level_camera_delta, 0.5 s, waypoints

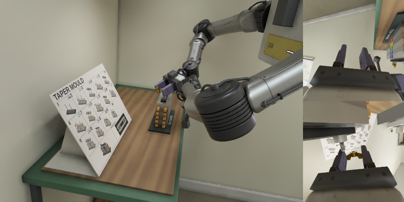R 71 344 965, -76 42 -50, 55 0 -84, 41. L 221 390 850, 40 76 50, -78 0 62, 38. Base. Camera 542, 3 38 92, 100 -8 0

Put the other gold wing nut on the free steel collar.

R527508531500500500488 L500500500 B500500500
